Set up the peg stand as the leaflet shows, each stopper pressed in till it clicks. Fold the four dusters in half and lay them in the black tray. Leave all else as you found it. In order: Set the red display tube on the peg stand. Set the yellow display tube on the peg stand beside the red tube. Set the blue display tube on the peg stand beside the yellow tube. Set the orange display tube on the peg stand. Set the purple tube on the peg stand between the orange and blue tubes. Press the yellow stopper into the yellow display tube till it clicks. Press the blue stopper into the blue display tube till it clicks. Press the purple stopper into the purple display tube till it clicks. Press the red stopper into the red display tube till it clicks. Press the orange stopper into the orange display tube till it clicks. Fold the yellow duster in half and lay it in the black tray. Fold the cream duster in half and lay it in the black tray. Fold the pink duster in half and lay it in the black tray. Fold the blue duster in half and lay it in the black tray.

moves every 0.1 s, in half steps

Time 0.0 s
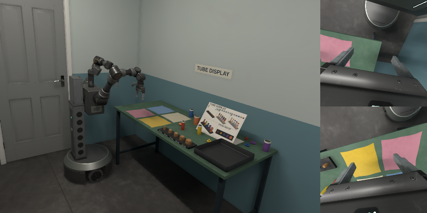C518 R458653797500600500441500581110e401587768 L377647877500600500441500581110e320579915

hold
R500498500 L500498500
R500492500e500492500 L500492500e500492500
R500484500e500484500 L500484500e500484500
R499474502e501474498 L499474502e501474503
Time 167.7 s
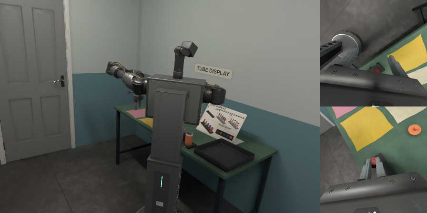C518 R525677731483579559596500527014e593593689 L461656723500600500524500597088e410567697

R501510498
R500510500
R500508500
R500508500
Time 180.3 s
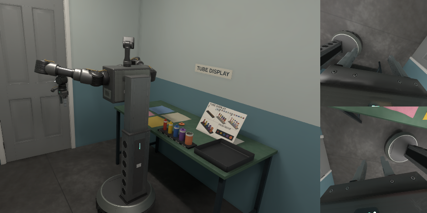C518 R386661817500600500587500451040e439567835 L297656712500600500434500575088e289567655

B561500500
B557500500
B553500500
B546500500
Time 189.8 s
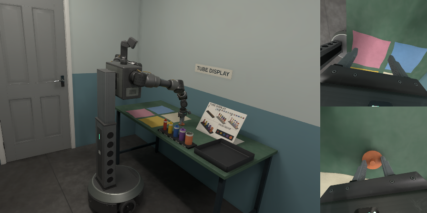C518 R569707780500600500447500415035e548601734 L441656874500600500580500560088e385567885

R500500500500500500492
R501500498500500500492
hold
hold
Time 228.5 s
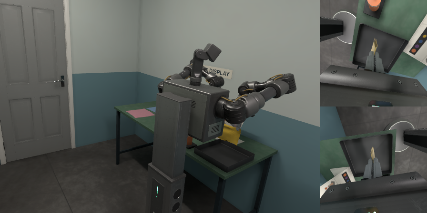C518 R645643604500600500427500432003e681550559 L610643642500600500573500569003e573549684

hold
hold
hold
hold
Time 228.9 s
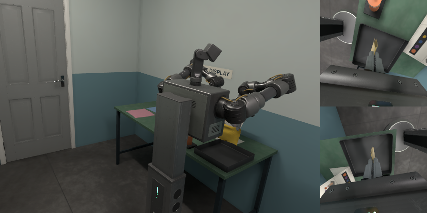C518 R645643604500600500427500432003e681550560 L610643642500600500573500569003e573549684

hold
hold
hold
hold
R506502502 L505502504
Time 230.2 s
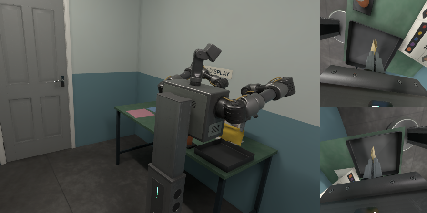C518 R656648612499600500425499434003e682555561 L621648651500600500575500567003e575554684

R546518536 L551518540501504498500
R548518537501504498500 L551520540e521512487
R548520537500504500500 L549520539500504500500
R546520536500504500500 L549518539
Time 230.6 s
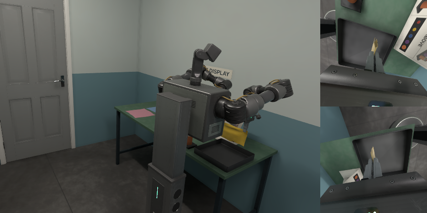C518 R666651620500600500423500436003e682558565 L631651659500600500576500565003e579557682

R546520536e488510523 L551518540500504500500
R546520536501504498500e488512525 L551518540
R545518538501504498500 L548518541503504499500
R542522535500504500500 L547520539503504499500
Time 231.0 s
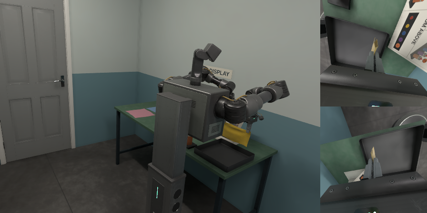C518 R673655626500600500422500438003e679562569 L640655666500600500577501563003e584561678

R539524531 L546522536
R532532526500502500500 L539528531501502498500
R528536522501502498500 L532534526501504498500
R521544517 L526544521
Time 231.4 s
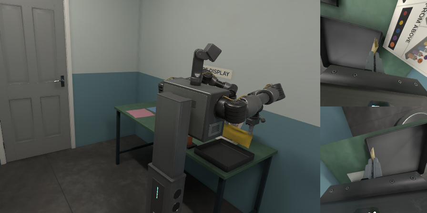C518 R681662632500600500421499439003e677567575 L649661673500600500579500561003e590567673

R514548512 L517550516
R508550506 L511552509
R506550502 L507550505
R502544501 L503546503
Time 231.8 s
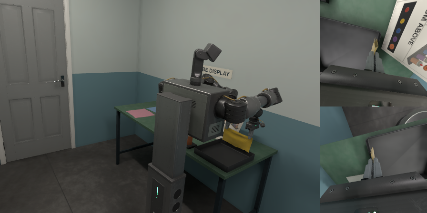C518 R683672633500600500421500439003e676574578 L651671675500600500579500561003e593575671

R502540501 L499542502
R502532501 L500536500
R500526500 L500530500
R500520500 L502520501
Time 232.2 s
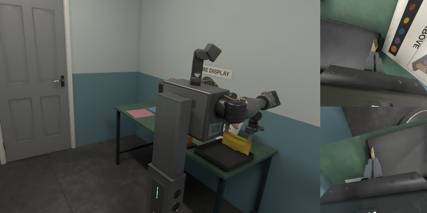C518 R683678633500600500421500439003e675580579 L651678675500600500579500561003e594581670

R500514500 L500514500
L500508500
R500502500
hold
hold
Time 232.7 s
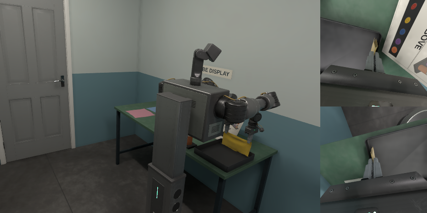C518 R683679633500600500421500439003e675581579 L651679675500600500579499561003e595582669

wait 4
R499504497 L498504499
R497512497500502500500 L495512496499500502500
R493520495 L492520493
R492526493 L490524492
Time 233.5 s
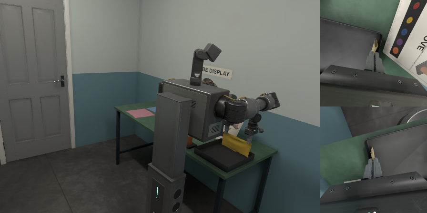C518 R682681633500600500420500440003e675583579 L650681674500600500579500561003e595584669

R487524488 L487524490
R484522487e504504495 L484522487
R480520485 L482520486
R480518485 L481518483
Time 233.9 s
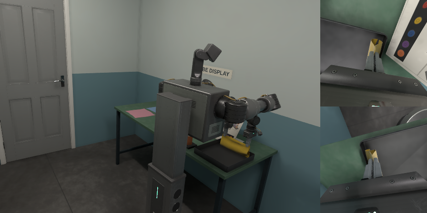C518 R680686631500600500420500440003e676584578 L648686672500600500579500561003e593586671

R479518483 L478518485
R480518485 L479520483
R480520485 L481520483
R480520485 L480520485
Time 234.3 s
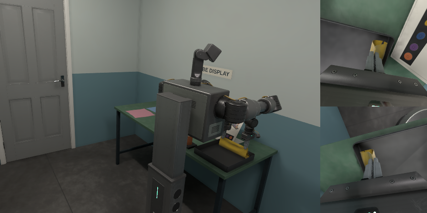C518 R676689628500600500420500440003e677586576 L644689669500600500579500561003e591588674

R480522485 L479520487
R482522486 L480522485
R482522486 L482522486
R482522486 L484522487
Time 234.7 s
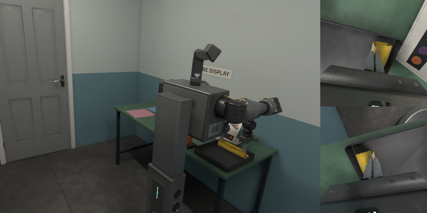C518 R672694625500600500420500440003e678589575 L640694666500600500579500561003e590590675

R482522486 L484522487
R484522487 L482522486
R482522486 L482522486
R482524486 L482524486
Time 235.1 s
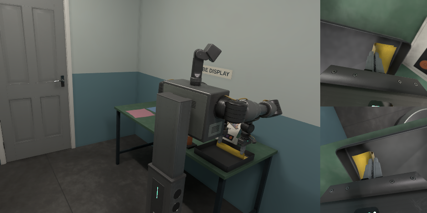C518 R669698623500600500420500439003e678592574 L637698664500600500579500561003e588593677

R482522486 L482522486
R483522484 L480522485
R482520486 L482520486
R480520485 L480520485
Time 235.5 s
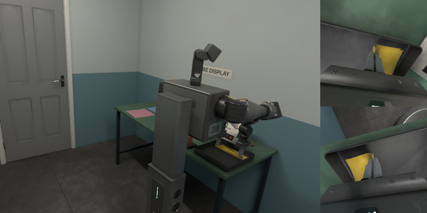C518 R665703620500600500420500440003e679596573 L633703661500600500579500561003e587596677

R478520485 L480520485e497506501
R480518485 L480518485e497504501
R482516486 L482516486e497506501
R486514488 L486514488e491512505
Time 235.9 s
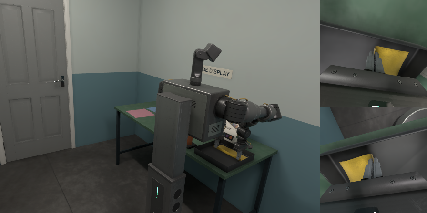C518 R661706617500600500420500440003e679598572 L629706658500600500579500561003e586598678

R489512491 L489510491e494510504
R492508494 L492508493
L495504496
hold
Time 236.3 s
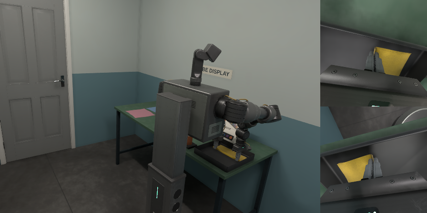C518 R660708616500600500420500440003e679600572 L628708657500600500579500561003e586599678

hold
hold
R500500500500500500540 L500500500500500500540
R500500500500500500540 L500500500500500500540
R501500498500500500540 L500500500500500500540
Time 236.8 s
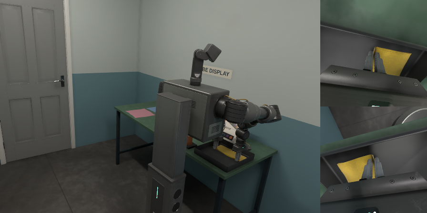C518 R660708616500600500420500440015e679600572 L628708657500600500579500561014e586599678

R501500498500500500538 L500500500500500500540
hold
hold
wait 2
R496500498 L497500497
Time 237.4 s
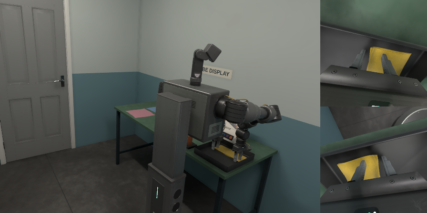C518 R660708615500600500420500440046e679600572 L628708657500600500579500561047e586599678

R492498494 L492500494
R483498489 L483500489
R477498482e504494495 L476500484
R472500478 L474498479
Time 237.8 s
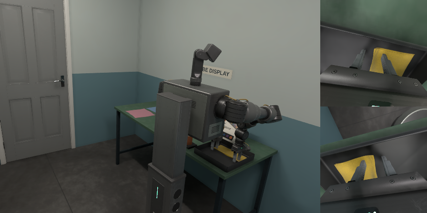C518 R657708613500600500420500440046e679600572 L625708655500600500579500561047e585599679

R474498479 L472498478
R476494479 L475494481
R481488483 L478488485
R486478488 L485478489
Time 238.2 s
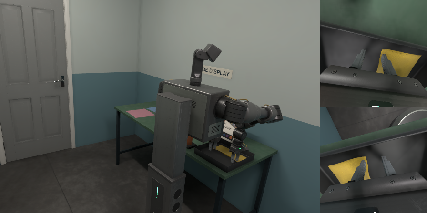C518 R652707609500600500420500440046e680599571 L620707651500600500579500561047e583599681

R488472493 L490472492
R492466494 L493468495
R493466495 L493466495
R495464496 L493464495e500470504
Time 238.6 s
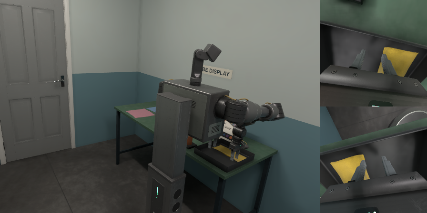C518 R650701608500600500420500440046e681595570 L619701650500600500579500561047e582595683

R493466495 L493466495e500468504
R493466495 L495466496
R493466495 L493466495
R495464496 L493464495
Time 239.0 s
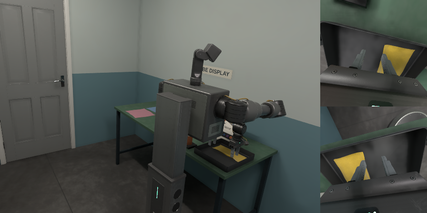C518 R649694607500600500420500440046e682590569 L617694649500600500579500561047e582589684

R495464496e503468499 L493466495
R493470495e503468499 L495468496
R495476496e502480501 L497474497
R497486497e501490498 L496486498
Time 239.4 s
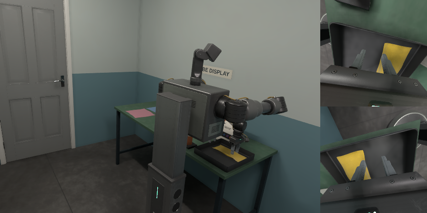C518 R648688606500600500420500440046e682585569 L616688648500600500579500561047e581585684

hold
R500496500
hold
L500498500
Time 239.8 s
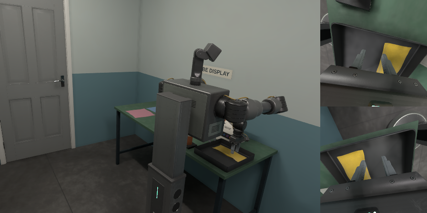C518 R648687606500600500420500440046e683584569 L616688648500600500579500561047e581584684

hold
hold
R504492506500498500500 L505492504
R512482513 L509482510500498500500
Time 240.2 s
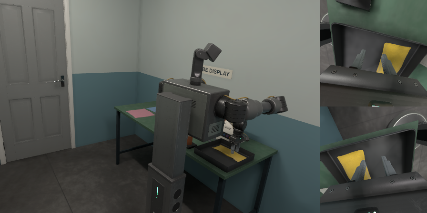C518 R648687607500600500421500439046e683584569 L616687648500600500579500561047e581584685

R521470524502496501500 L517470518500496500500
R527462528500496500500 L521462522500496500500
R532454533500494500500 L527454528500496500500
R535450536 L528450531500496500500
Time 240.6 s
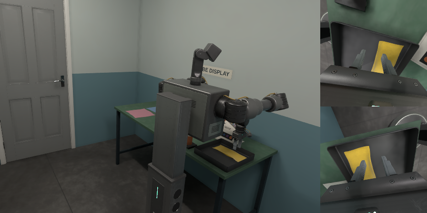C518 R653680612500600500422500437046e683579569 L620680652500600500578500563047e580579685

R533452535500496500500 L526452530500494500500
R530458532500496500500 L524456525
R524464525500496500500 L520464521500496500500
R521470522500496500500 L517470518
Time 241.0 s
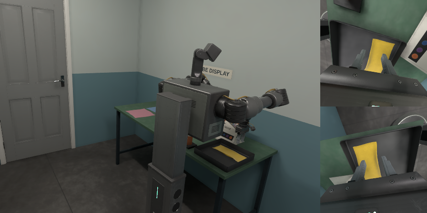C518 R659671618500600500424500435046e682573569 L625671658500600500576500565047e579573685

R515478517 L512478513500498500500
R510484513 L509484510500498500500
R506492507
hold
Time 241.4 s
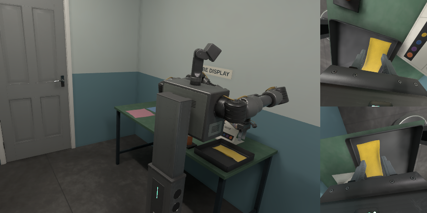C518 R662668621500600500425500434046e681570570 L627668660500600500575500566047e579571685

hold
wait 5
B500500499
B500500495
B500500488
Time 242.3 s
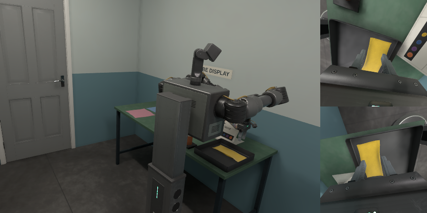C518 R662668620500600500425500434046e681570569 L628668660500600500575500566047e580571685

B500500481
B500500474
R502500496 B500500468
B500500462
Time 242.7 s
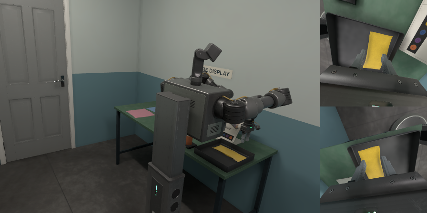C518 R666668612500600500420500440046e682570560 L635668654500600500579500561047e589571683

B500500456
L501500498 B500500451
R501500498 B500500446
B500500441
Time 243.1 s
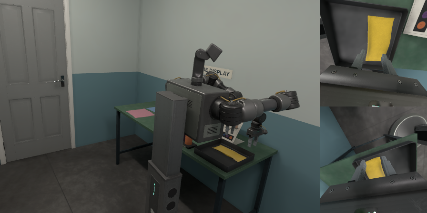C518 R673668595500600500413500451046e681570541 L647668641500600500587500549047e606571676

L501498498 B500500435
B500500431
R499498497 B500500427
L499500497 B500500424
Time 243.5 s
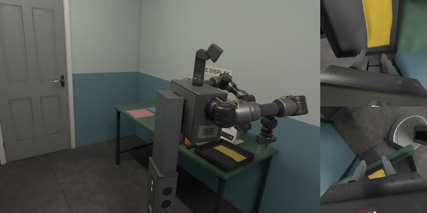C518 R679668569500600500405500469046e676570515 L663668619500600500595500531047e629571662

B500500421
B500500417
B500500415
R499500497 B500500414
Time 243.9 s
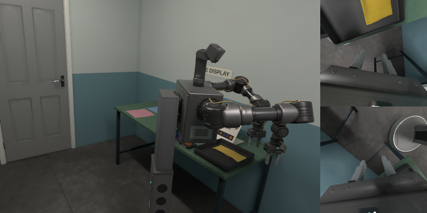C518 R679668538500600500400500492046e664570486 L675668590500600500600500508047e652571639

B500500412
B500500412
B500500409
B500500410
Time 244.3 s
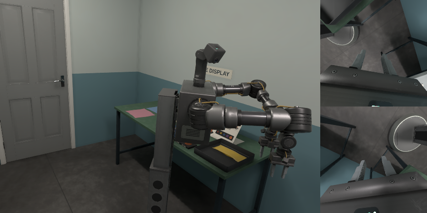C518 R670668505500600500402500518046e643570458 L680668557499600500598501483047e670571610

B500500410
B500500411
B500500414
B500500414
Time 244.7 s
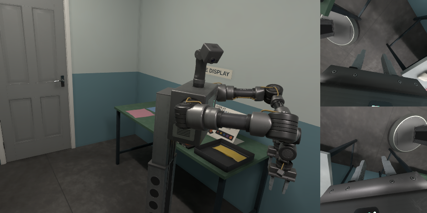C518 R654668475500600500409500542046e615570437 L676668523500600500591501458047e680571577

B500500417
B500500420
B500500423
B500500428
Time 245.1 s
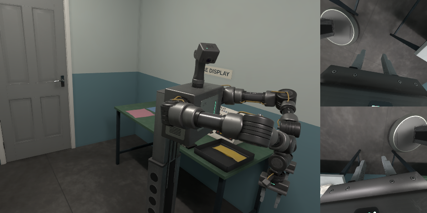C518 R633668453500600500421500562046e586570425 L665668494500600500579501438047e682571546

B500500432
R501500503 B500500435
B500500441
B500500445
